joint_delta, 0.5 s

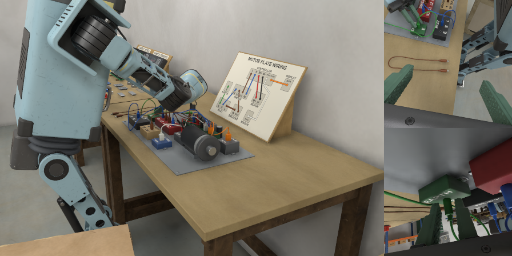R joints 65 -5 -63 57 -89 96 85, 354 115 44, -67 38 -64, -50 -87 0, 21. L joints -26 55 61 130 123 -102 115, 212 380 251, 0 -70 -71, -100 -1 1, 99. Torso joints 484. Base. Camera -190 -1262 518, 43 83 -35, 89 -46 0

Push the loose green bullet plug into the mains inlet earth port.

R568516523546532554558512 L500500500499500500499500 B500500500
